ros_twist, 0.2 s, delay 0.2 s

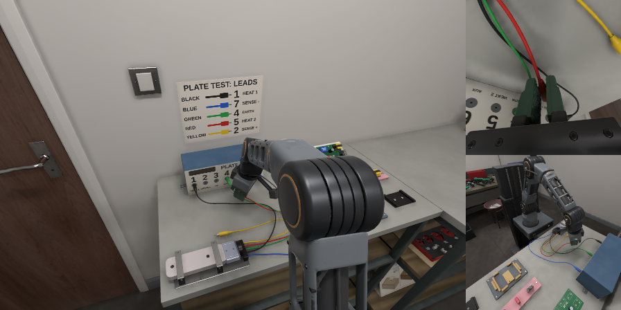R 524 -3 74, 14 17 -97, -75 66 1, 12. Base. Camera 26 146 586, 80 -19 -56, -24 -97 0

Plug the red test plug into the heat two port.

twist: {linear: {x: 0.102, y: -0.041, z: -0.011}, angular: {x: 0.00, y: 0.01, z: -1.26}}
gripper: {position: 0.000}
cmd_vel: {linear: {x: 0.000, y: 0.000}, angular: {z: 0.00}}
